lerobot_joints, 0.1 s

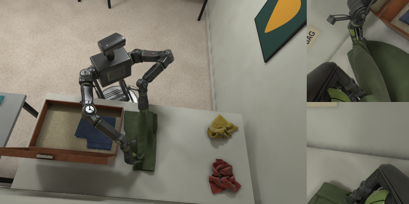R joints 96 23 -112 51 -105 32 -86, 775 -170 82, 38 52 -77, 81 -58 1, 0, tips 13 38 125, 22 50 126, 5 51 125, -13 47 122, -28 49 109. L joints 129 26 -107 105 90 -62 42, 482 32 212, 13 18 -98, -81 59 0, 0, tips 14 -36 125, 22 -52 126, 3 -51 126, -12 -47 122, -28 -49 109. Torso joints 291. Base. Camera 940 -310 1516, -33 30 -90, 52 85 10
{"right_j1.pos": 96.3, "right_j2.pos": 23.0, "right_j3.pos": -111.6, "right_j4.pos": 51.1, "right_j5.pos": -105.0, "right_j6.pos": 32.3, "right_j7.pos": -85.7, "right_grip.pos": 0, "right_thumb_x.pos": 13.3, "right_thumb_y.pos": 38.2, "right_thumb_z.pos": 125.0, "right_index_x.pos": 22.3, "right_index_y.pos": 50.4, "right_index_z.pos": 125.7, "right_middle_x.pos": 5.0, "right_middle_y.pos": 51.1, "right_middle_z.pos": 125.5, "right_ring_x.pos": -12.7, "right_ring_y.pos": 47.1, "right_ring_z.pos": 121.9, "right_little_x.pos": -28.0, "right_little_y.pos": 49.0, "right_little_z.pos": 109.3, "left_j1.pos": 128.8, "left_j2.pos": 26.5, "left_j3.pos": -106.7, "left_j4.pos": 105.4, "left_j5.pos": 89.8, "left_j6.pos": -62.1, "left_j7.pos": 41.9, "left_grip.pos": 0, "left_thumb_x.pos": 14.1, "left_thumb_y.pos": -36.1, "left_thumb_z.pos": 125.1, "left_index_x.pos": 21.7, "left_index_y.pos": -52.1, "left_index_z.pos": 126.2, "left_middle_x.pos": 3.4, "left_middle_y.pos": -50.6, "left_middle_z.pos": 125.5, "left_ring_x.pos": -12.5, "left_ring_y.pos": -46.9, "left_ring_z.pos": 122.0, "left_little_x.pos": -28.0, "left_little_y.pos": -49.0, "left_little_z.pos": 109.3, "t1.pos": 290.6, "forward.pos": 0.0, "left.pos": 0.0, "turn_left.pos": 0.0}

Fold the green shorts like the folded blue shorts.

{"right_j1.pos": 96.2, "right_j2.pos": 23.7, "right_j3.pos": -111.6, "right_j4.pos": 51.9, "right_j5.pos": -105.9, "right_j6.pos": 31.3, "right_j7.pos": -84.4, "right_grip.pos": 0, "right_thumb_x.pos": 19.7, "right_thumb_y.pos": 76.9, "right_thumb_z.pos": 105.1, "right_index_x.pos": 18.3, "right_index_y.pos": 29.4, "right_index_z.pos": 115.7, "right_middle_x.pos": 5.0, "right_middle_y.pos": 39.8, "right_middle_z.pos": 119.4, "right_ring_x.pos": -12.5, "right_ring_y.pos": 47.7, "right_ring_z.pos": 121.8, "right_little_x.pos": -27.9, "right_little_y.pos": 49.8, "right_little_z.pos": 109.3, "left_j1.pos": 130.3, "left_j2.pos": 23.7, "left_j3.pos": -107.7, "left_j4.pos": 107.1, "left_j5.pos": 86.7, "left_j6.pos": -63.7, "left_j7.pos": 45.2, "left_grip.pos": 0, "left_thumb_x.pos": 20.1, "left_thumb_y.pos": -75.2, "left_thumb_z.pos": 104.9, "left_index_x.pos": 18.7, "left_index_y.pos": -29.8, "left_index_z.pos": 115.6, "left_middle_x.pos": 4.6, "left_middle_y.pos": -40.1, "left_middle_z.pos": 119.4, "left_ring_x.pos": -12.5, "left_ring_y.pos": -47.2, "left_ring_z.pos": 122.0, "left_little_x.pos": -27.9, "left_little_y.pos": -49.8, "left_little_z.pos": 109.3, "t1.pos": 290.6, "forward.pos": 0.0, "left.pos": -0.1, "turn_left.pos": 0.0}
